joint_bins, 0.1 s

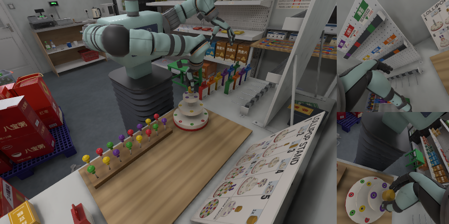R joints 97 35 -88 90 144 -83 -55, 413 -7 206, 22 -14 -97, -80 54 -26, 33, tips 13 16 105, 17 62 105, 4 62 105. L joints 111 74 -84 130 117 -115 147, 420 202 357, 0 0 -100, -87 -50 0, 81, tips 13 10 103, 18 -89 104, 3 -90 105. Torso joints 295. Base. Camera 838 -525 577, -60 52 -61, 69 72 -7

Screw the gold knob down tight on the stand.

128 123 131 124 134 105 99 105 128 128 128 128 128 128 128 128 128 129 128 128 128 129 128 128 255 128 128 128 128 128 128 128 128 128 127 128 128 128
